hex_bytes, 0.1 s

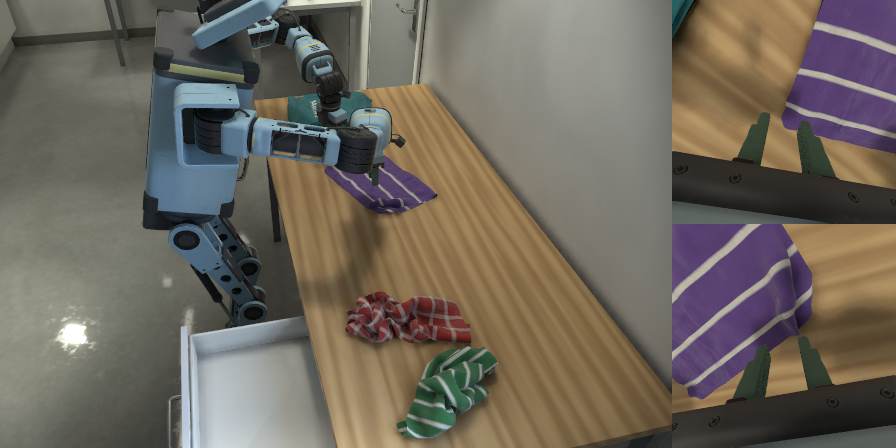R 121 1001 1433, 7 100 4, 17 2 -98, 33. L -8 998 1668, 5 100 4, 60 0 -80, 33. Base. Camera 1893, 0 64 77, 100 0 0

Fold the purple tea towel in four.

8057F47B0800806746B2D8327E97B97F5802826B43800800800
